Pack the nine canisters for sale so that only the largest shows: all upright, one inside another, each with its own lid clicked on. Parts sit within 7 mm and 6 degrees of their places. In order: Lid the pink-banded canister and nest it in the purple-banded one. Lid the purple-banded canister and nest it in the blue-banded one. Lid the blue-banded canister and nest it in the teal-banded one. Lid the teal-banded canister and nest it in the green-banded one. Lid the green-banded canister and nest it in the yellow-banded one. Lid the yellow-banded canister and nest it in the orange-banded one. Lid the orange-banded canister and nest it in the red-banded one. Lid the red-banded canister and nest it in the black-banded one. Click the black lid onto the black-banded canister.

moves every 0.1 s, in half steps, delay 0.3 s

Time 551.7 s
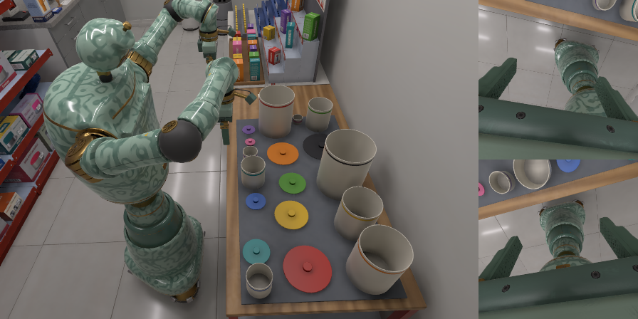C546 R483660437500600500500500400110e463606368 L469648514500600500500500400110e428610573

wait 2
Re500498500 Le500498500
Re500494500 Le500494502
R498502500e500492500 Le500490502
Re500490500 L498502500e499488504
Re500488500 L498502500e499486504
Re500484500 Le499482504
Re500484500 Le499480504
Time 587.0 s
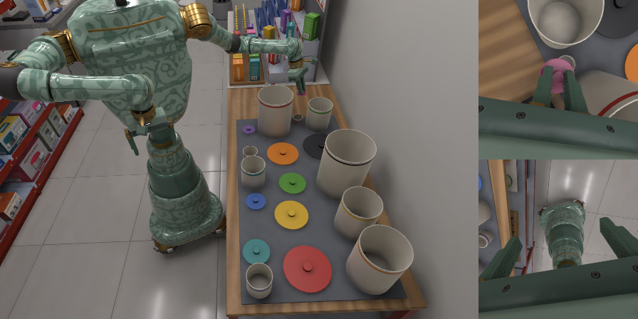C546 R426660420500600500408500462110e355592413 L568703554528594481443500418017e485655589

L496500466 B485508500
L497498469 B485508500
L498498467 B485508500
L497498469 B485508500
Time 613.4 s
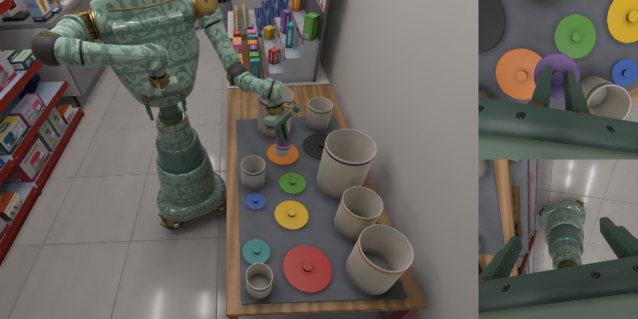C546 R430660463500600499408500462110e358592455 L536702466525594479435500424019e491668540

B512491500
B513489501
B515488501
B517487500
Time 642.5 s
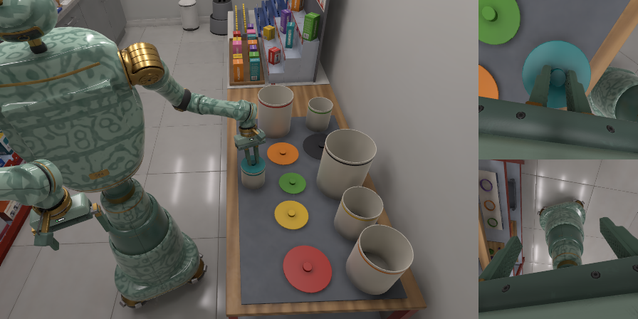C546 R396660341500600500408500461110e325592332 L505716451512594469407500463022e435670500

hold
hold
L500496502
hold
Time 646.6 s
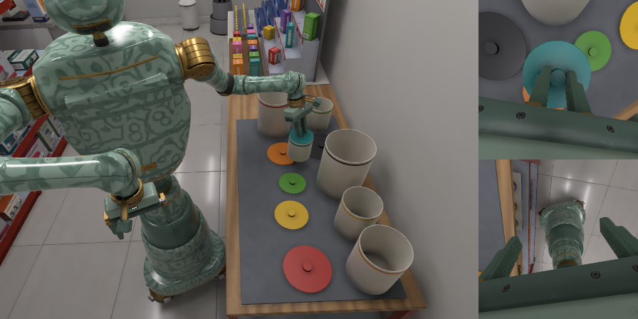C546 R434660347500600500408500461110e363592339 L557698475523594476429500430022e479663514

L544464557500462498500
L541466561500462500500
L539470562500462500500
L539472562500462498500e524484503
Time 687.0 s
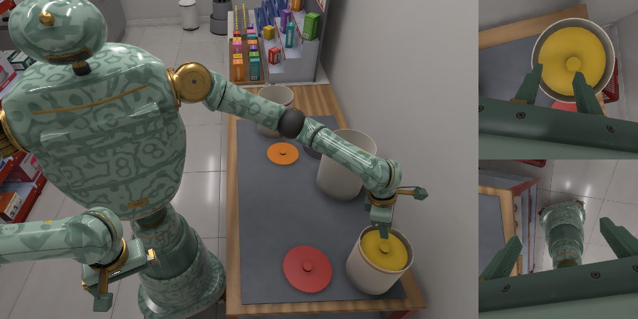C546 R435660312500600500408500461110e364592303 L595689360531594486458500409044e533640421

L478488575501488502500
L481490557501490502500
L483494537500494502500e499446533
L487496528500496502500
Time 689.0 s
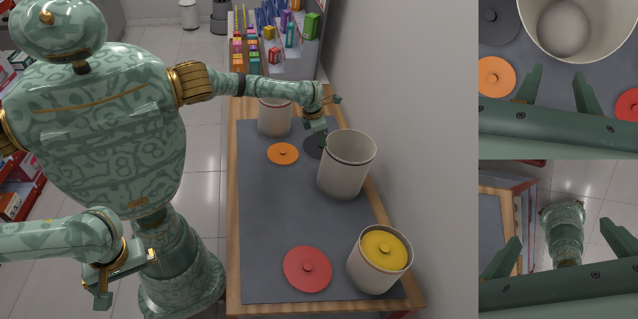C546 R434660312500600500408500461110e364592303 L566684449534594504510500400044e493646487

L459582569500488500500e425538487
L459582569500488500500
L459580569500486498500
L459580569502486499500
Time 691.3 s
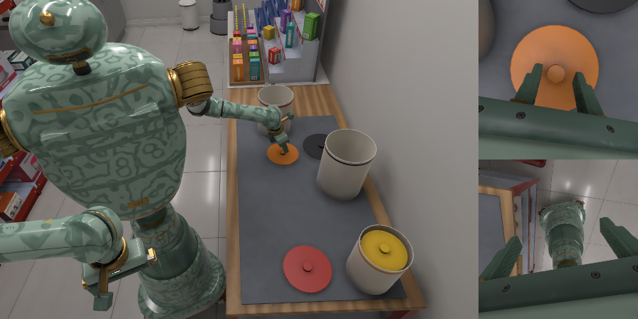C546 R434660312500600500408500461110e364592303 L540734492532594514537501407044e454663481

L500524500
L500514500
L500506500
hold
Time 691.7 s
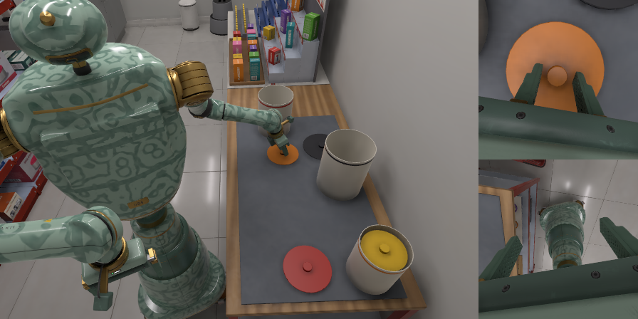C546 R435660312500600500408500461110e364592303 L540739492531594514537501407044e456664480

hold
L500500500500500500460
L498500500500500500460
L498500500500500500461
L500500500
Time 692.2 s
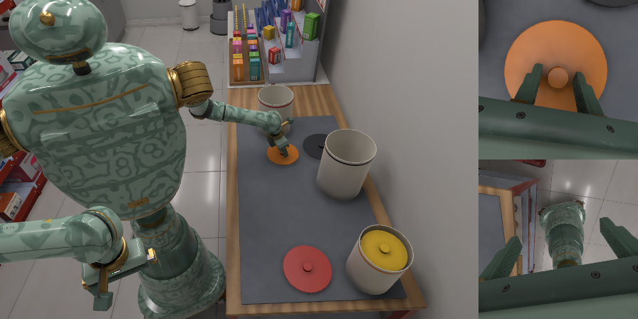C546 R435660312500600499408500461110e364592303 L540740492531594514537501407044e456665479

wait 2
R500494500 L500496500
R500480500e503466507 L500482500e503470515
R500464500e504442509 L500466500e505446524
R500458502e504436511 L500458502e506434526
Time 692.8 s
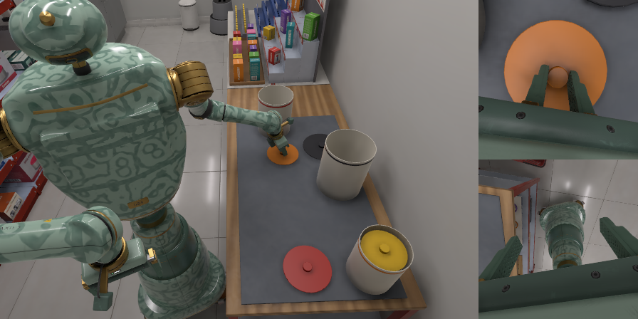C546 R434660312500600500408500461110e364592303 L540740492531594514537501407028e456665479

R498468501e503450507 L498466501e505444522
R498480500e503468505 L498478500e506460520
R500494498e501486502 Le505480514
hold
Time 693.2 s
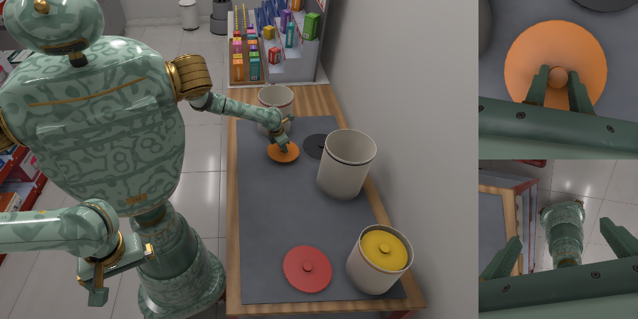C546 R435654312500600499408500461110e364583305 L540734492531594514537501407028e457656483

hold
hold
L499478477500504500500
L501458451500508500500
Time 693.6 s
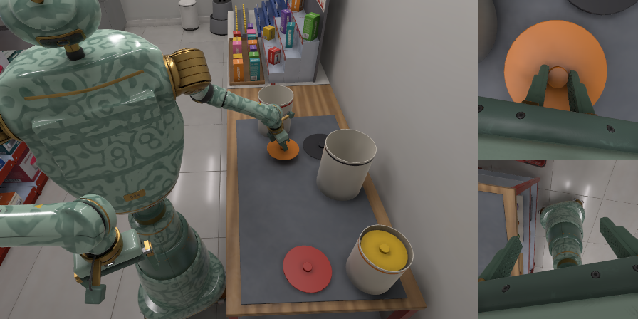C546 R435651312500600500408500461110e365578306 L540732492531594514537501407028e458651485

L503450427500512500500
L504454411500516500500
L509458401500516500500
L511462398500516500500
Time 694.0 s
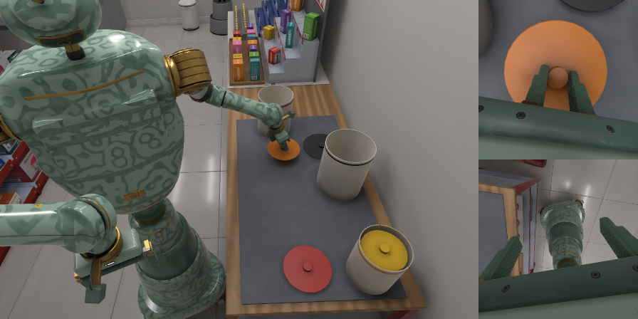C546 R435651312500600499408500461110e364578306 L540728487531594513535501406028e457650486

L514464396500516500500
L516466397500518500500
L519466400500518500500
L521466400498518500500
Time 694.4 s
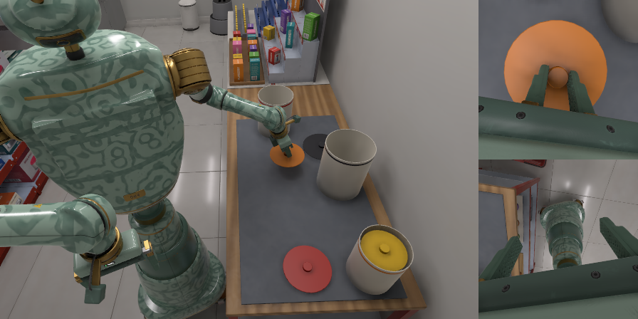C546 R435651312500600499408500461110e364578306 L542719467533594510524501403028e458652485

L524466399498516501500
L525468401500516502500
L529466400500516500500
L531466401500518500500
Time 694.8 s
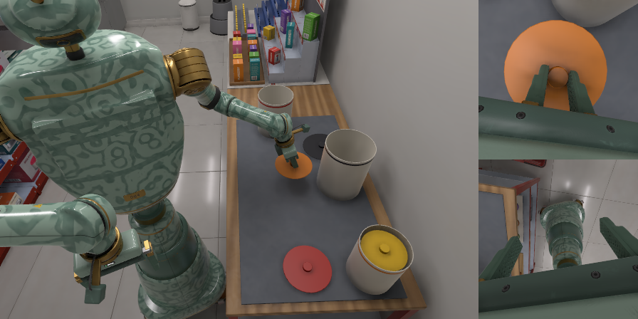C546 R435651312500600499408500461110e364578306 L546712446534594505512501401028e467656480

L535466403500518500500
L536466406500516500500
L541464405498516500500
L542466407498518500500
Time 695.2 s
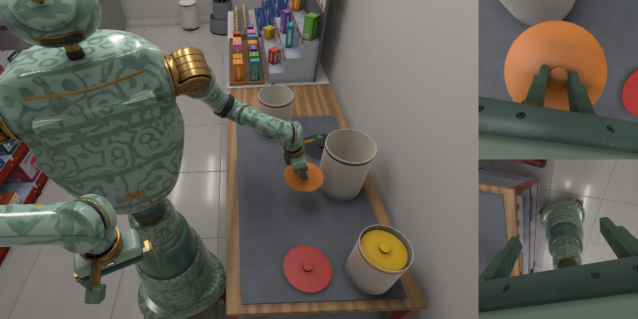C546 R435651312500600499408500461110e364578306 L552706424533594501500501400028e481660472

L546470408498518500500
L548472408500518500500
L550474409500516500500e559488423
L552478409498516500500
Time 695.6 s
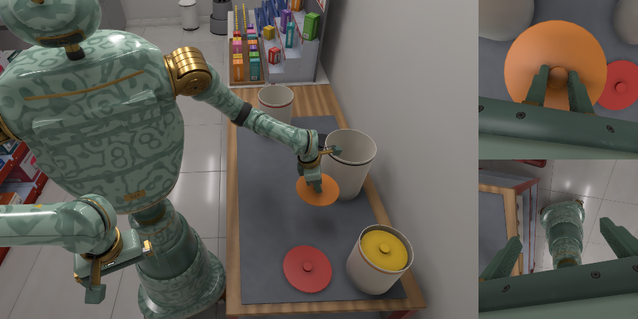C546 R435651312500600499408500461110e364578306 L560699404533594496488501401028e497660460

L556484408498518500500
L560488409499518498500
L562492412499518498500
L563496414498518500500
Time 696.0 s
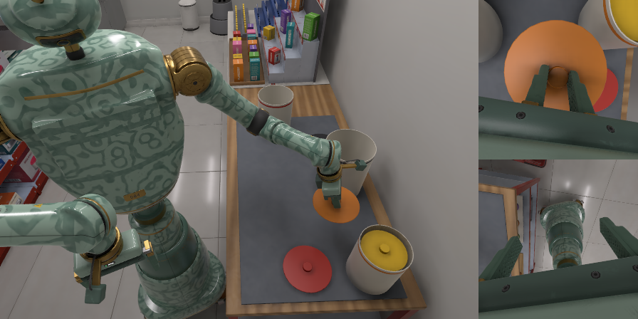C546 R435651312500600499408500461110e365578306 L571695384531595493476501403028e510657444

L565500415498518500500
L567502417499518498500
L557504431497516497500
L545502447497512497500
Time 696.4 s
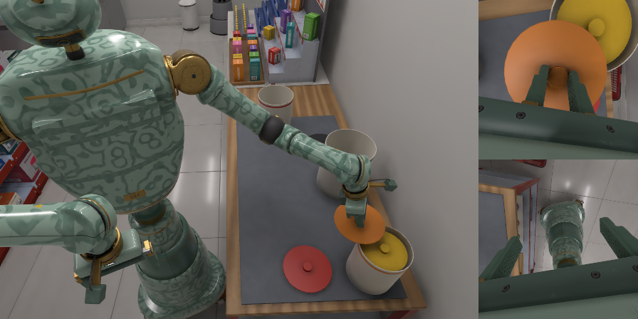C546 R435651312500600499408500461110e365578306 L584694366530595489463501407028e520651425

L525500471499508498500
L509500488
hold
hold
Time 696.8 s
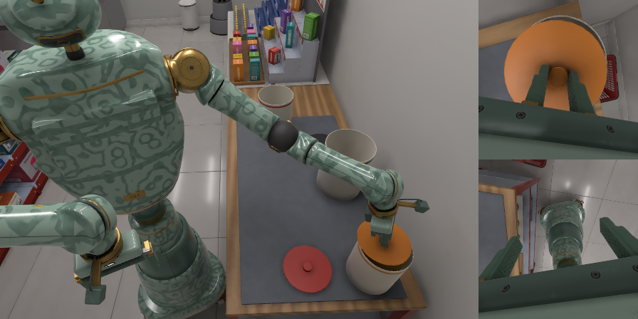C546 R435651312500600499408500461110e365578306 L596695351529595485453500412028e525639406

hold
hold
L496500501
hold
hold
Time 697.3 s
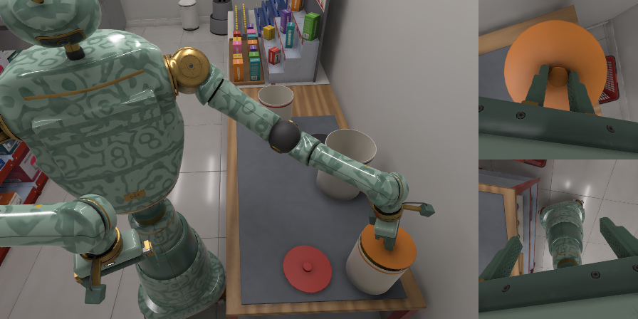C546 R435651312500600499408500461110e365578306 L597695349529594484451500413028e525638404

hold
L500508500501500502500
L498516500
L498516500
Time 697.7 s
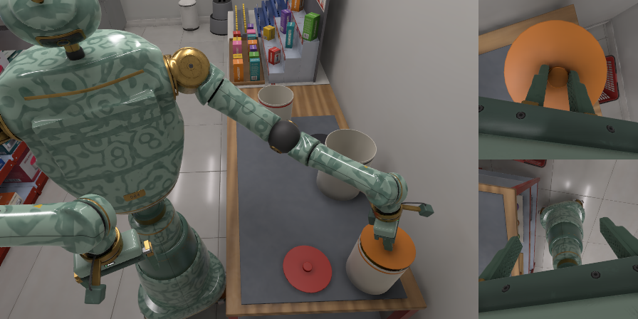C546 R435651312500600499408500461110e364578306 L597695349529594484451500413028e525638404

L500512502
L500512502
L498514501
L498520501
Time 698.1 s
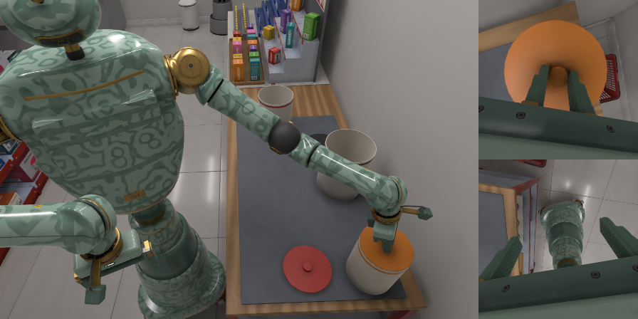C546 R435651312500600500408500461110e364578306 L596698349528595485451501413028e525637402

L498526501
L498526501
hold
L498514501
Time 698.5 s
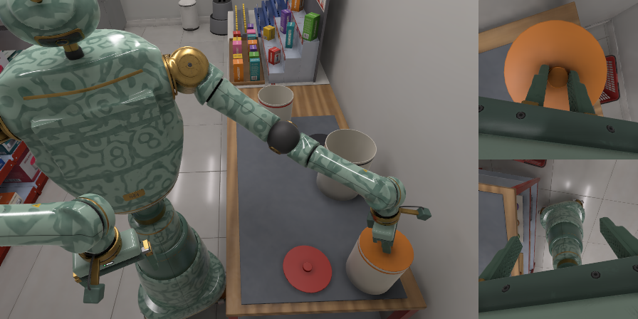C546 R434651312501600499408500461110e365578306 L597699349529594484451500413028e525637402

L498504501
L498494501
L498484501
L498476501
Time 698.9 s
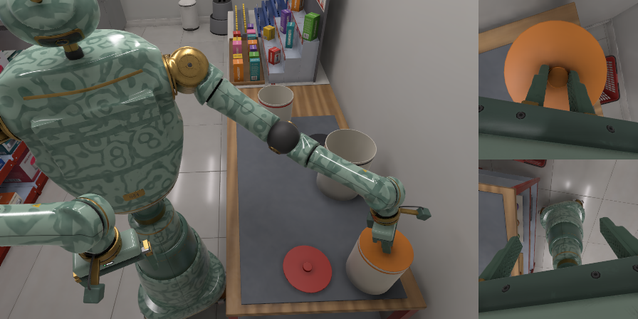C546 R434651312500600499408500461110e365578306 L597699349529594484451500413028e525637402

L500472500
L500478500
hold
L498488501
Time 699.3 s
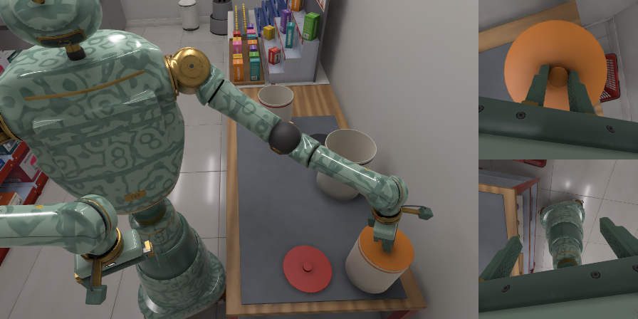C546 R435651312500600500408500461110e364578306 L596697349528595485451500413028e525638403

L498490501
hold
hold
hold
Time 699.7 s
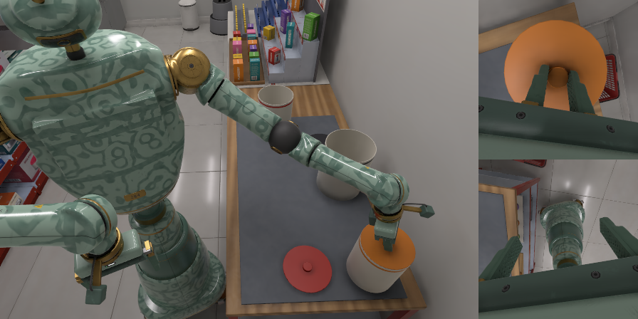C546 R435651312500600500408500461110e364578306 L596695349528595485451500413028e525637403

R498498501
R498488501e500488502 L498482501e499490498
R498472501e499470504 L498464501e495474495
R496456501e501454506 L498448500e494460492
R495448503e499448506 L498442501e494458492
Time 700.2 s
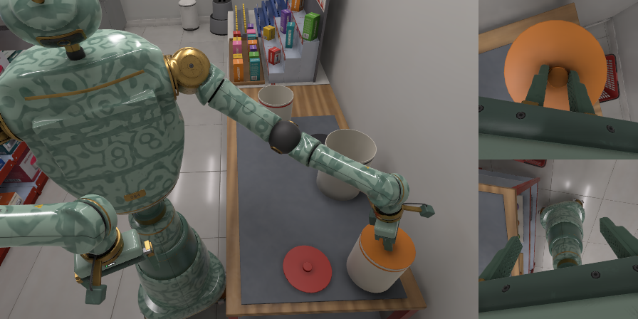C546 R435651312500600500408500461110e364578306 L597695349528595485451500413028e525637403

R498448501e499448506 L498442501e496458493
R498454500e501454504 L498448501e495458495
R498462501e501460502 L498458501e494458492
R498478501e502470500 L498474501e494466490
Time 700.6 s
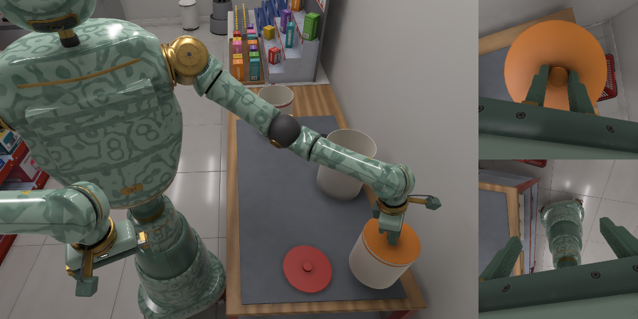C546 R435642312500600500408500461110e364570307 L597685349528595485451500413028e524631402

hold
hold
R498498501
hold
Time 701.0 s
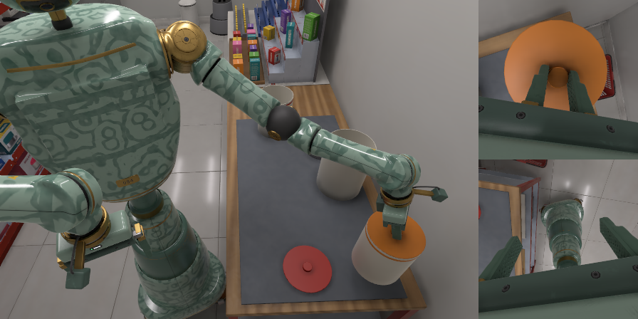C546 R435635312500600499408500461110e365561307 L597679349528595485451500413028e523622400

hold
hold
L493472511500496500500
L490452526500494500500
L483434547500490500500
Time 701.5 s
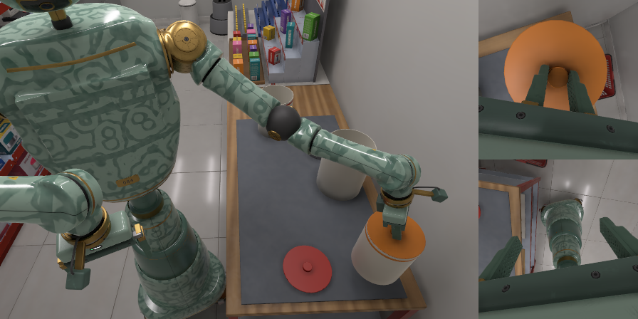C546 R435635312500600500408500461110e365561307 L597679349528595485451500413028e523622400

L477426564500488498500
L474420578500484498500
L470422583500482500500
L469424587500482500500
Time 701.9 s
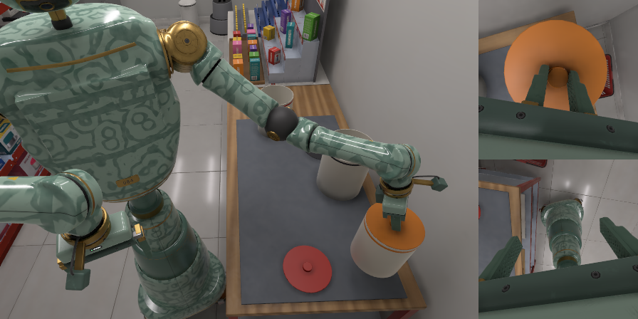C546 R435635311500600500408500461110e365561307 L595672354528595486455500411028e522626405

L469426589500480500500
L468430593500480498500
L468432595500480498500
L469436599502478499500e471502432
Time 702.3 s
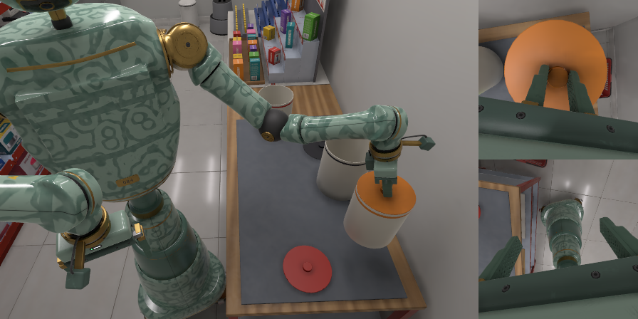C546 R435635312500600500408500461110e365561307 L590656371530595489466499406028e518634412

L466444601502478500500
L462454602502476500500
L458464603500476502500
L459470607500476500500
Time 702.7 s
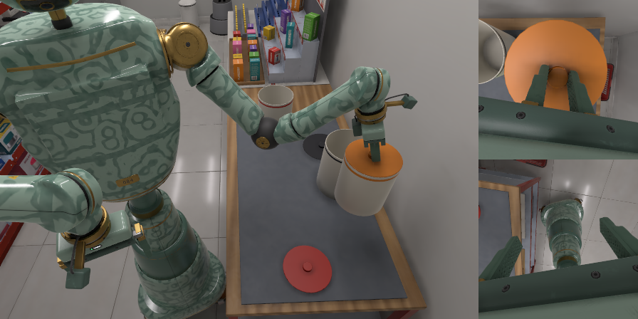C546 R435635312500600499408500461110e365561307 L584643390532595493480500402028e512637405

L458478611500476500500
L458486611502476500500
L458490611502476500500e519482505
L458492609500476500500e524480510
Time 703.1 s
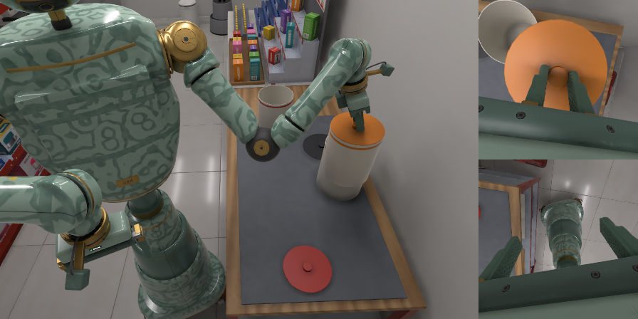C546 R435635311500600500408500461110e365561307 L577636411532595498496500400028e510630389

L458494609500476500500e531476517
L458494611500476500500e536474523
L460494612500476500500e540474532
L460496610500476500500e542472539
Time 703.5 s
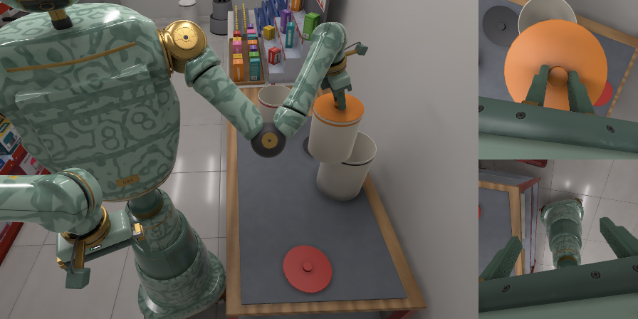C546 R435635312500600500408500461110e365561307 L569634434532595505513500401028e513627390

L458498609500476500500e543470543
L458500609500476500500e542470551
L458500609500476500500e536478564
L459502607500478500500
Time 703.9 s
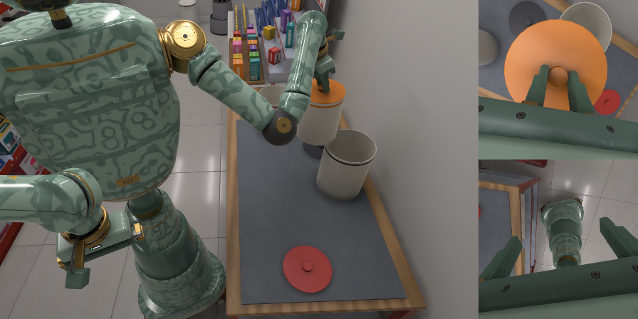C546 R435635312500600499408500461110e365561307 L561635457531594510530500405028e521622397

L458502609500478500500
L460504610500476500500
L460506610502476500500
L461506608502476500500
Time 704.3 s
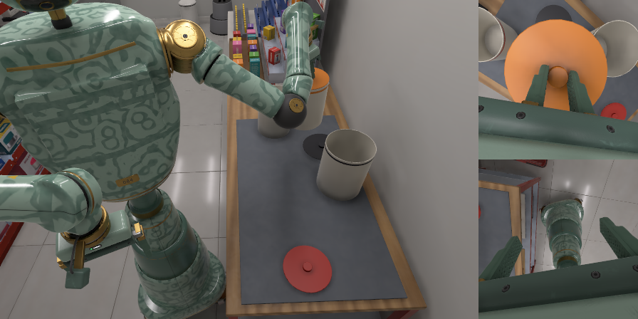C546 R435635312500600499408500461110e365561307 L554636480529594515545500411028e528618409

L459506607500476498500e501500591
L459506607500476498500
L461504608500478498500
L464502602502478500500
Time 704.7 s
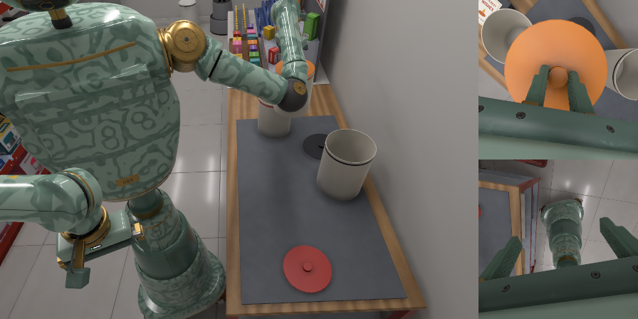C546 R435635312500600499408500461110e365561307 L546639503525595520560501420028e531618427

L467502591502480500500
L473500570502484499500e487490556
L480496549500490498500
L490492526
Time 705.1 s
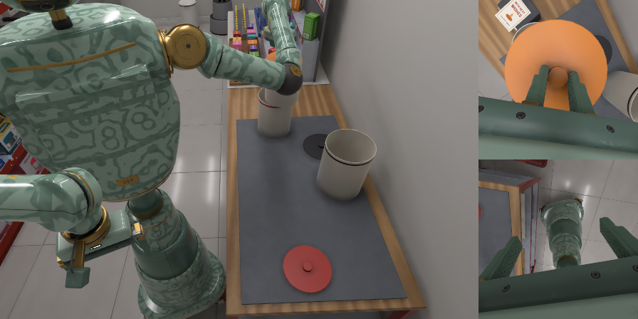C546 R435635312500600499408500461110e365561307 L538642525522595524572501431028e530616445

L496490509502498500500
hold
hold
hold
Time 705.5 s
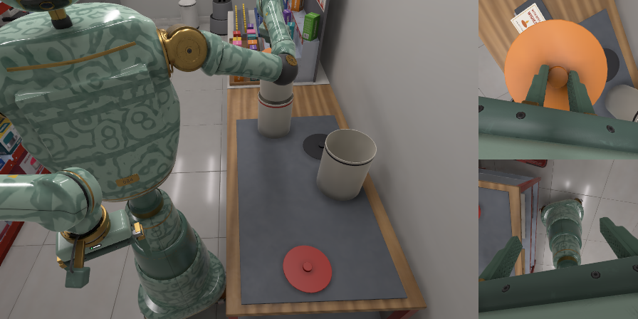C546 R435635312500600499408500461110e365561307 L534644537520595526578501437028e528614454

hold
hold
L496492501
hold
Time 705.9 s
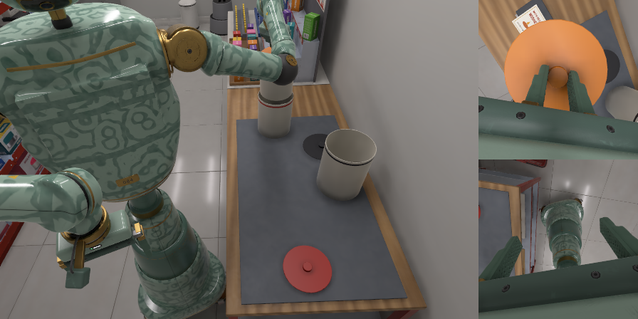C546 R435635312500600499408500461110e365561307 L534643537520594527578501437028e528615454

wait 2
L500496498498500501500
L503498497497500503500
L502502499
L499508498
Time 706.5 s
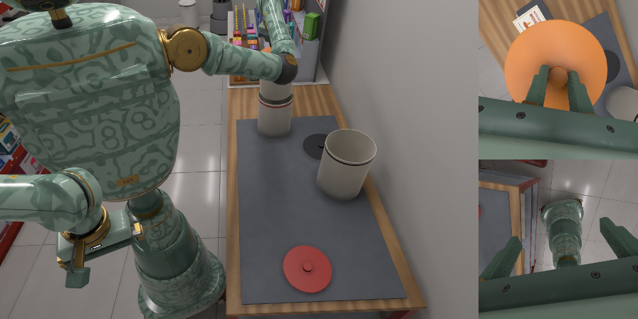C546 R435635312500600499408500461110e365561307 L533643537520594527578501437028e528614454

L497520497
L497530497498500500500
L498544500
L498558500
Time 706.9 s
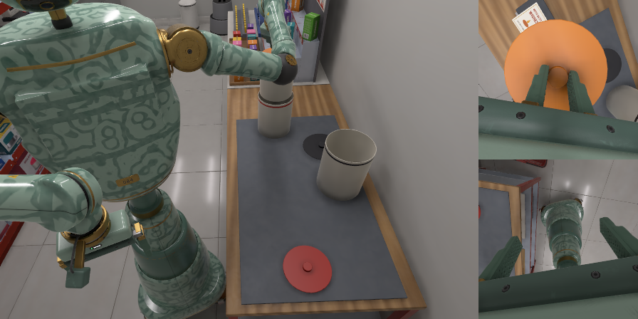C546 R435635312500600499408500461110e365561307 L534645537518595526578502437028e528615454

L499574498e462562495
L499584498e443580497
L496590499e439576498
L496590499e443564499
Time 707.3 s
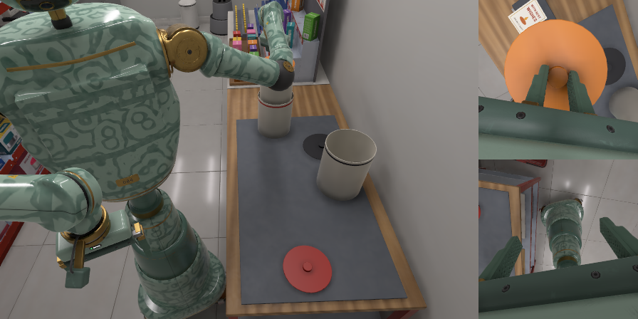C546 R435635312500600499408500461110e365561307 L534655537518595525578502437028e525620453

L497586497e436560502
L497582497e426556508
L496570499e432544511
L496556499e446530512
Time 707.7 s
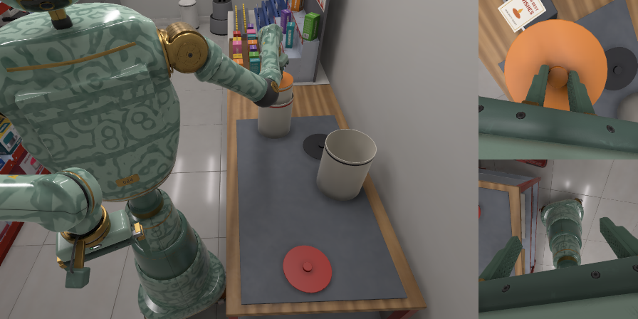C546 R435635312500600499408500461110e365561307 L533675537518595525578501438028e513636453

L497538497e461520509
L499524498
hold
L498498500
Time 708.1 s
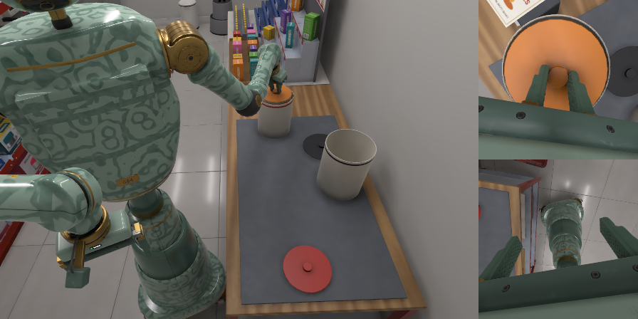C546 R435635312500600499408500461110e365561307 L533691538518595525578501438028e499645455

hold
hold
hold
hold
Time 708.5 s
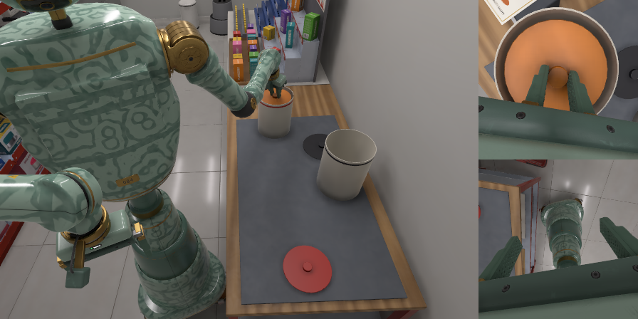C546 R435635312500600499408500461110e365561307 L532695537518595525578501438028e496647456

L500492498
hold
L500494498
hold
L499494498
hold
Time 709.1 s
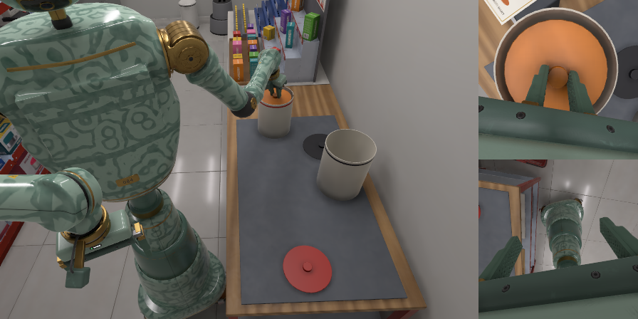C546 R435635312500600499408500461110e365561307 L533695537518595525578501438028e496647456

hold
L498496500e491502504
L498500501e486504507
L498500501e486504507
L498502500500500500510e488504506
L498498500500500500506
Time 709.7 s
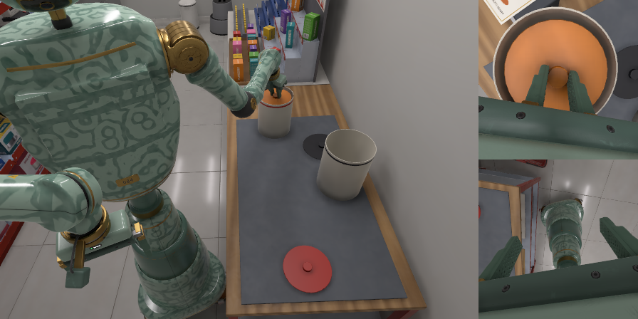C546 R435635312500600499408500461110e365561307 L533695537518595525578501438028e496647456

L497496495
L499470494500502500500e494502501
L502446492e486504505
L501456494500502500500e469506519
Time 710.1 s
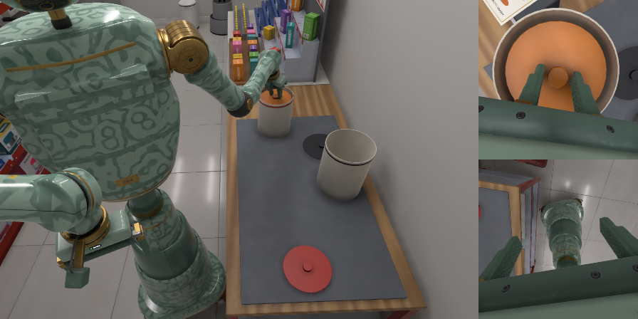C546 R434635312500600499408500461110e365561307 L533696538518595525578501438034e493647458

L501484496e449506533
L500500498e435502542
L499504498e434496546
L499504498498502501500e435490549
